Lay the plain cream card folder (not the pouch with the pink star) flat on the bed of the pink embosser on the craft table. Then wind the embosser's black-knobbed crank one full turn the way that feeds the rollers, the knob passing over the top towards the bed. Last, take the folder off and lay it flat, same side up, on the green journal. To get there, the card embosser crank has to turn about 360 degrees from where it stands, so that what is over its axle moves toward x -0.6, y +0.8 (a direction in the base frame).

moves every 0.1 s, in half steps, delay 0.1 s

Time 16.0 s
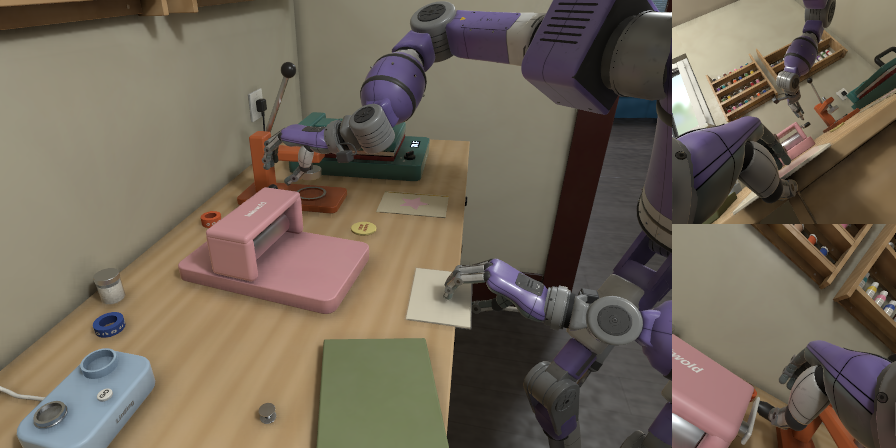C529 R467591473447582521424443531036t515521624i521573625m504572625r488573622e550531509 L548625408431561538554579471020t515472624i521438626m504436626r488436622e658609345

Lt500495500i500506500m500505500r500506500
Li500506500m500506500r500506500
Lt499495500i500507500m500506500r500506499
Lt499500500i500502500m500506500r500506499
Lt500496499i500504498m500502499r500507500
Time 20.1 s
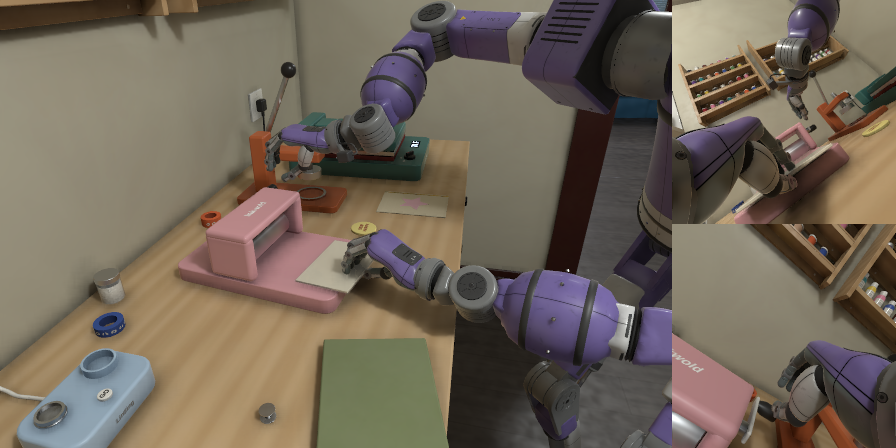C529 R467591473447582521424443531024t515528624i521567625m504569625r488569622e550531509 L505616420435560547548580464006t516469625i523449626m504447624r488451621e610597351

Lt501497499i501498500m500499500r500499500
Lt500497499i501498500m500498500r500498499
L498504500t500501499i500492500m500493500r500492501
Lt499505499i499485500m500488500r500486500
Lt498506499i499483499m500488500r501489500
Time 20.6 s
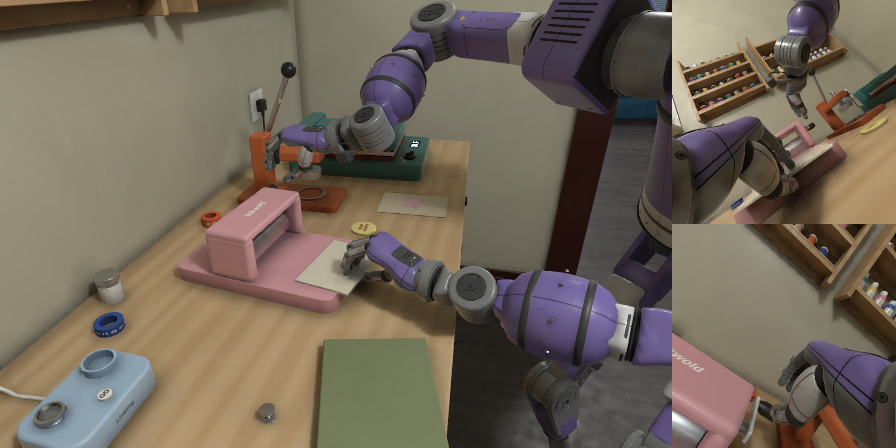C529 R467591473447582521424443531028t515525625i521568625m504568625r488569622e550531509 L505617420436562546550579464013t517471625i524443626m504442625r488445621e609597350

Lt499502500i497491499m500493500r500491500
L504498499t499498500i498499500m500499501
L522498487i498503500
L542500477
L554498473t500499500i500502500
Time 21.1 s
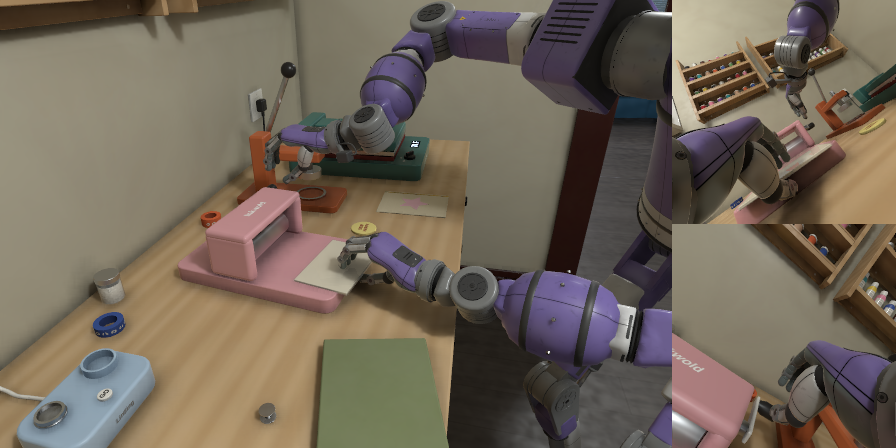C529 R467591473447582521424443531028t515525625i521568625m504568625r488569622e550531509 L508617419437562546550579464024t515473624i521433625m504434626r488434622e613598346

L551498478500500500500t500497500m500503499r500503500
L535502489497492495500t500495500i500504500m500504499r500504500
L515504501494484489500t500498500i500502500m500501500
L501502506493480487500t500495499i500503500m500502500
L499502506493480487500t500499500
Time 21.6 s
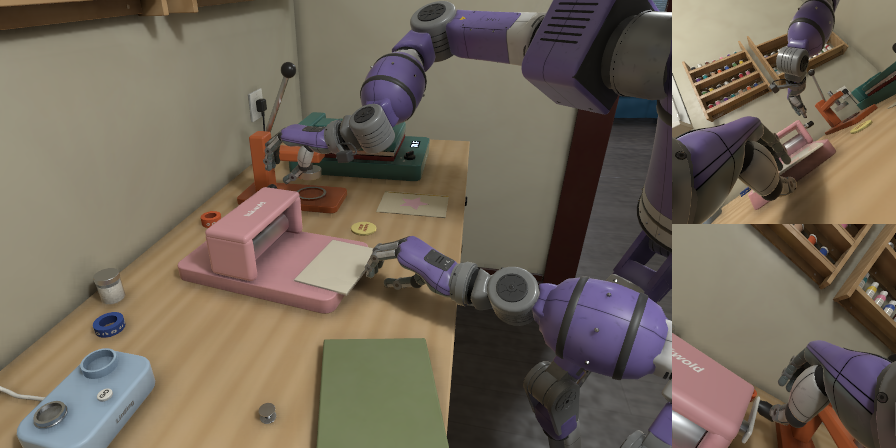C529 R467591473447582521424443531028t515525625i521568625m504568625r488569622e550531509 L517617415437566540557575466017t515469624i521436625m504437625r488437622e619600342

L501504506491478485500t500496499
L499504506491480487500t501490497i499506498m500503499e489500515
L489502508496488493500t500499500i500501500m499500500
R498502500 L477500509t500503501
R495510505 L472500512
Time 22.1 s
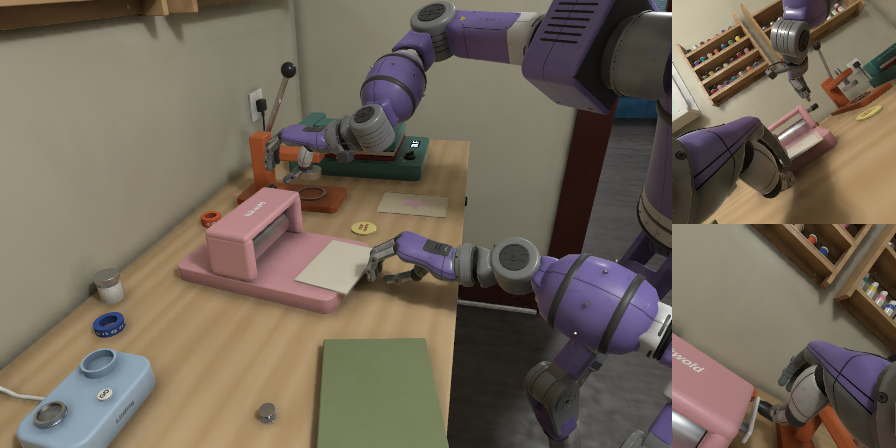C529 R467591473447582521424443531028t515525625i521568625m504568625r488569622e550531509 L516619416438574527568567471006t516462622i521441624m504440625r488438622e617600345

R488520511 L472498512
R481532516 L472498512
R477540517 L471498510
R476540515 L471498510
R476536513 L475496509t500503500i500497500m500497500r500497500
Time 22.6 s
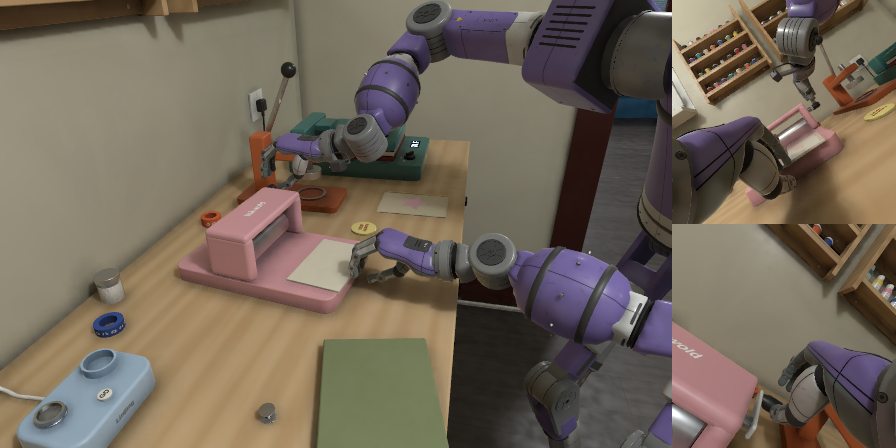C529 R463597476447582521424443531028t515525625i521569625m504568625r488569622e547530506 L509618419438574527568567471014t515468624i521439625m504439625r488438622e611598350

R478534511 L493486504
R479532508 L511472496t500503500i500497500m500491503
R483526506 L523466491t500502500i500498500
R489518504 L523468491r500499500
R494510501 L515480495
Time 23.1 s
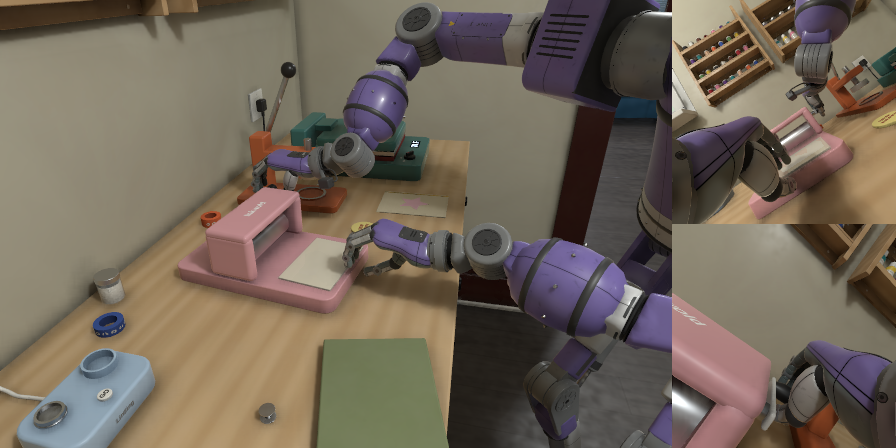C529 R457606478447582521424443531028t515525625i521569625m504568625r488569622e541531499 L509612419438574526568567472021t515471624i521435625m504434625r488435622e610596347

Lm500501500
hold
L500500500
Rt500504500i500499501m500497500r500497500
Rt500506500i500497501m500495500r500495500
Rt500506500i500496500m500495500
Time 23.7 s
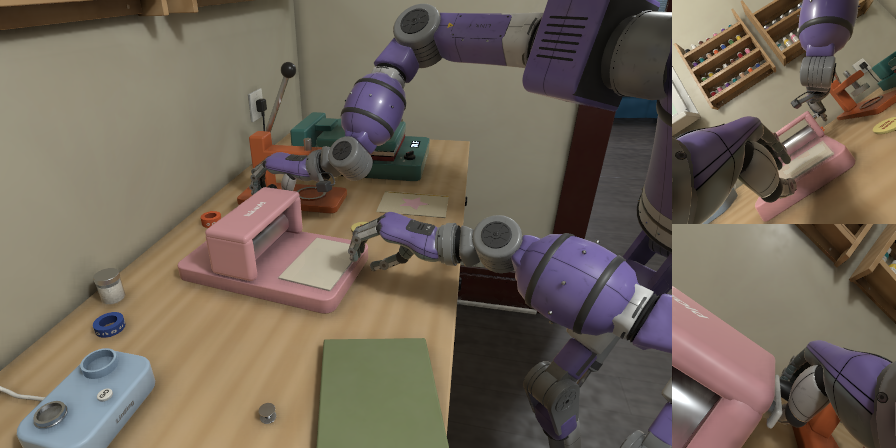C529 R457607478447582521424443531024t515528625i521568626m504566626r488566622e541531499 L510611419438574526568567471021t515471624i521435625m504435626r488434622e610596346

Rt500505500i500494500m500495500r500495500
Rt500505500i500494500m500495500r500495500
Rt500505500i500495500m500495500r500495500
Rt500505500i500494500m500495500r500495500
Rt500503499i500497499m500499499r500494500
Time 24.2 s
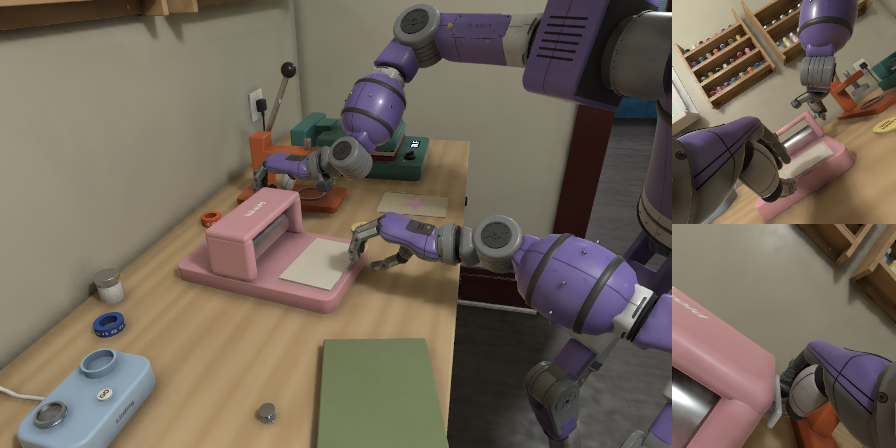C529 R457607478447582521424443531009t515535625i521560626m504558626r488559622e541531499 L510611419438574526568567471021t515471624i521435625m504435626r488434622e610596346

Rt500508497i500496498m500499499
Rt501513495i500494497m500498498
Rt501514495i500494498
Rt501512496m500497499
Ri500496499r500499500
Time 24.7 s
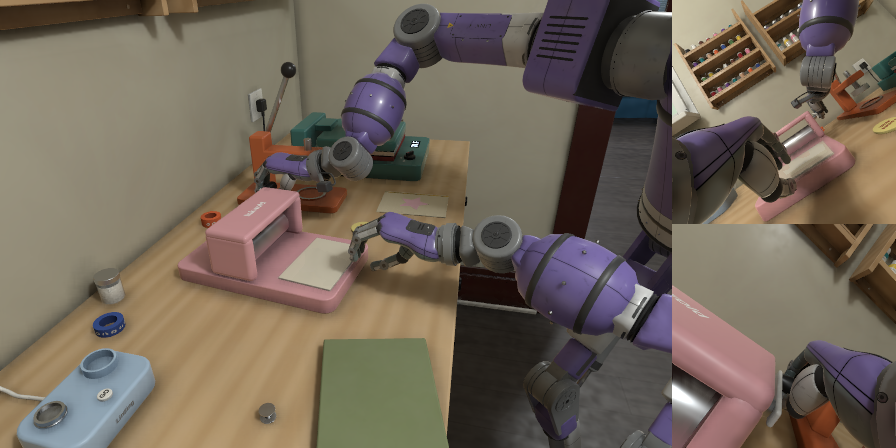C529 R457607478447582521424443531000t516543622i521554624m504556624r488554622e541532499 L510611419438574526568567471021t515471624i521435625m504435626r488434622e610596346

Rt500501500i500499500m500500501
Rt500495502i500502501m500502502r500499500
Rt500496502i500501501m500502501r500499500
R500498500t500501500i500499500m499500500r500499500
R502492500t501509497i499495498m500497499r500503500
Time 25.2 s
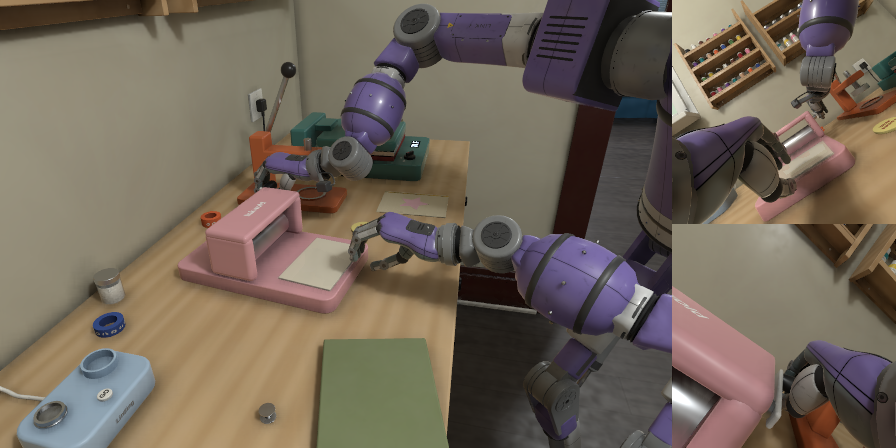C529 R457607478447582521424443531001t515540623i521556625m504556625r488553622e541531499 L510611419438574526568567471021t515471624i521435625m504435626r488434622e610596346

R504482499t500497501i500501501m500500501
R507472496i500502501
R513470495t500492502i500503501m500502501r500502500
R517468493t500495501
R517470494t500496500i500503500m500503499r500503500
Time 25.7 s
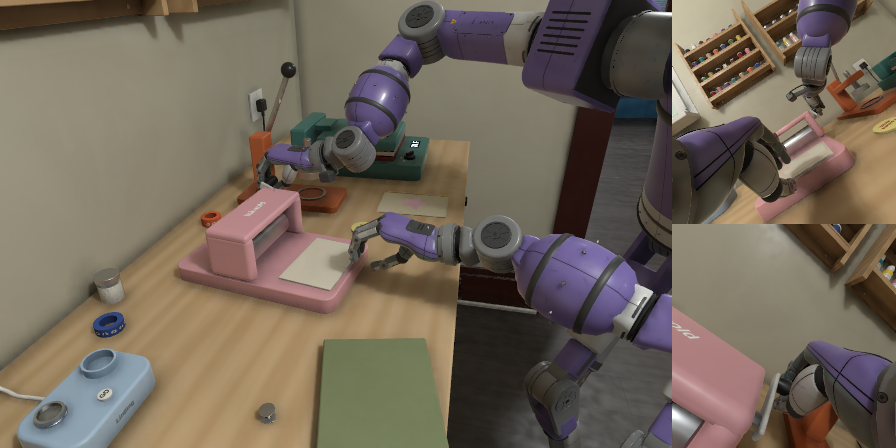C529 R459601477447582521424443531007t515534625i521557625m504556626r488557622e545530504 L510611419438574527568567471021t515471624i521435625m504435626r488434622e610596346

R521472492t500495500i500504500m500504500r500505500
R524478489t500498500i500502500m500503500r500503500
R530482488t500495500i500506500m500506500r500506500
R532488487t500500499i500503499m500503499r500502500
R534492487t500496500i500505499m500506499r500506500
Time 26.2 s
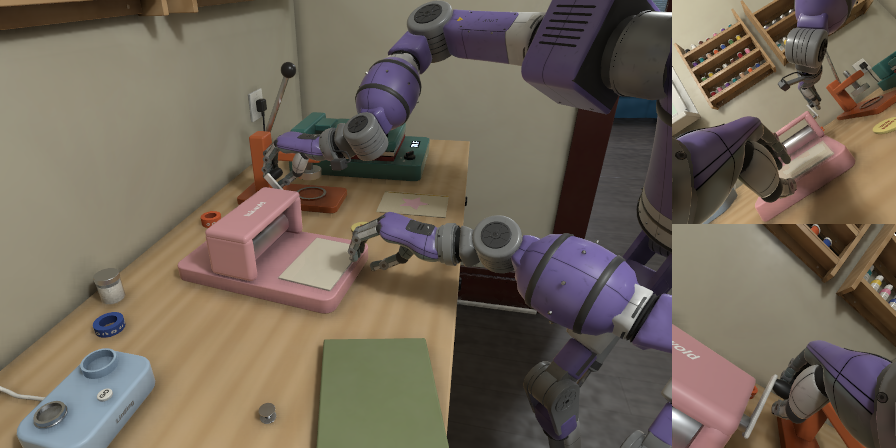C529 R465595475447582521424443531020t515529625i521565626m504564626r488562622e549530508 L510611419438574526568567471021t515471624i521435625m504435626r488434622e610596346

R534494487t500499500i500501499m500501499r500502500
R534494487t500496500i500503499m500504499r500505500
R534496487
R534496487
R534496485i500499500m500501500
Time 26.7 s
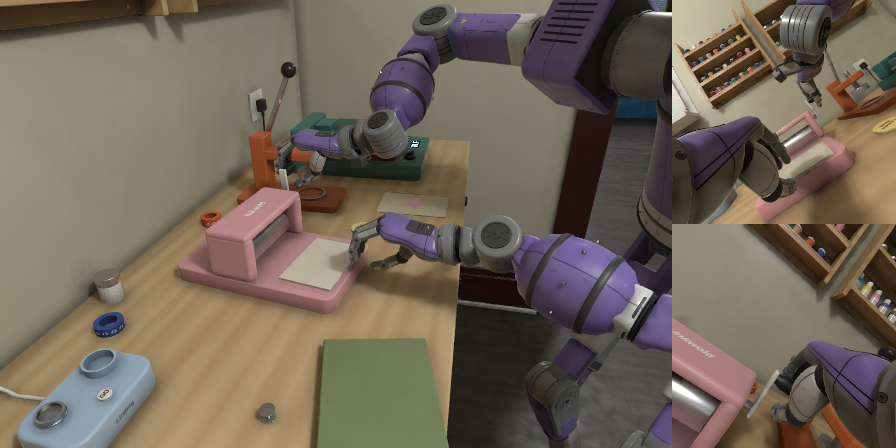C529 R474593472447582521424443531029t515526624i521571625m504570625r488568622e552532511 L510611419438574526568567471021t515471624i521435625m504435626r488434622e610596346

R534498487
R534500487i500498501m500499500
R532504487i500497500m500498500
R530508486i500497500
R528514486i500497500m500498500
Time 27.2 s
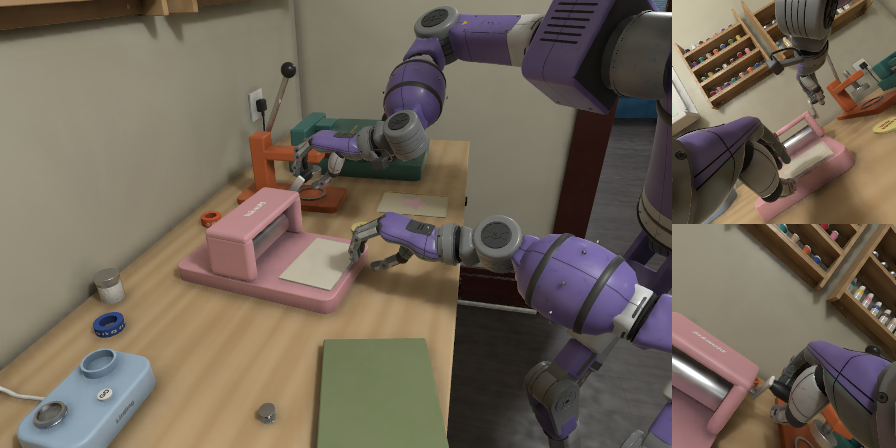C529 R483594468447582521424443531029t515526624i521569625m504570625r488569622e553533512 L510611419438574526568567471021t515471624i521435625m504435626r488434622e610596346

R527522491
R523528491
R519530492i500498500e482500479
R515532493e482504481
R511534496e479504478
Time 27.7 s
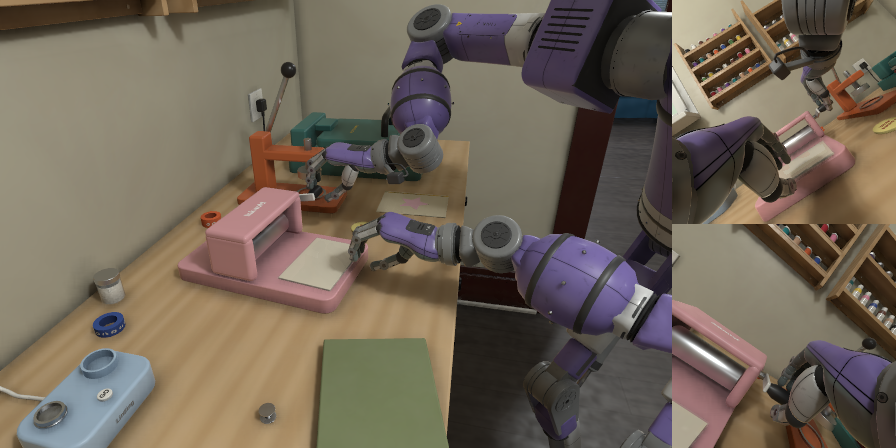C529 R489600466447582521424443531028t515526624i521568626m504569625r488569622e549532508 L510611419438574526568567471021t515471624i521435625m504435626r488434622e610596346

R505534497
R502536500i500498499
R500530500
R498524500i500500499
R498514500
